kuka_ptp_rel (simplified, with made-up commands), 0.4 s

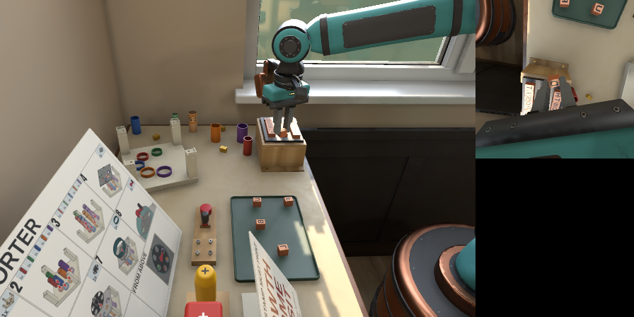R joints 17 7 99 1 75 50, 692 -188 139, 0 1 -100, 92 39 1, 19. Camera 871 588 572, -7 -82 -56, -100 6 3

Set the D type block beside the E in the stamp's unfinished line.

PTP_REL {A1 8.49, A2 0.53, A3 -0.40, A4 -0.08, A5 0.03, A6 7.46}
GRIP(0.0)
